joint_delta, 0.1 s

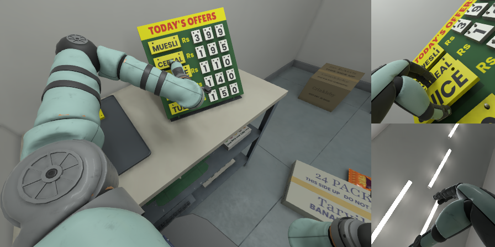R joints 11 11 -36 132 -134 -67 -129, 289 -112 315, 15 44 89, 5 -90 44, 81, tips 13 -10 103, 18 89 104, 3 90 105. L joints 94 82 -102 125 131 152 -122, 509 437 172, 40 65 -64, -33 -55 -76, 43, tips 13 -12 104, 18 -67 105, 3 -67 105. Torso joints 210. Base. Head 39 42. Camera 143 54 479, 46 47 -76, 62 -78 -10

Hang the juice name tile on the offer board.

Rt500500500i500500500m500500500 L483507512496506472518485t501480496i499513497m500507499 B500500500
